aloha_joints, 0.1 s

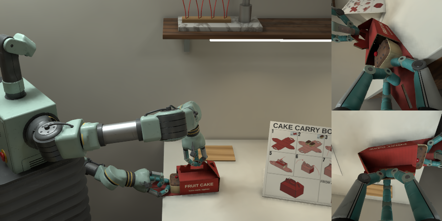R joints 104 41 -122 88 -109 74 99, 585 -298 121, 17 -5 -98, -29 95 -9, 0, tips 0 -7 146, 6 0 145, -8 5 147. L joints 28 -9 -77 83 -20 -71 144, 488 -235 31, 88 -38 -29, -48 -67 -56, 24, tips 0 19 140, -17 10 108, -19 -11 147. Torso joints 437. Base. Camera -366 -1282 1102, 55 68 -48, 78 -63 0
[0.489, -0.162, -1.342, 1.449, -0.356, -1.240, 2.514, 0.17, 0.000, 0.019, 0.140, -0.017, 0.010, 0.108, -0.019, -0.011, 0.147, 1.807, 0.716, -2.126, 1.543, -1.898, 1.286, 1.719, 0.00, 0.000, -0.007, 0.146, 0.006, 0.000, 0.145, -0.008, 0.005, 0.147, 0.437, 0.000, 0.000, 0.000]

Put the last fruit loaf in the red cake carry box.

[0.527, -0.175, -1.359, 1.404, -0.339, -1.231, 2.545, 0.18, 0.000, 0.019, 0.141, -0.017, 0.010, 0.108, -0.019, -0.011, 0.147, 1.801, 0.713, -2.120, 1.514, -1.872, 1.292, 1.682, 0.08, 0.000, 0.009, 0.137, -0.013, -0.008, 0.131, 0.014, -0.009, 0.130, 0.437, 0.000, 0.000, 0.000]
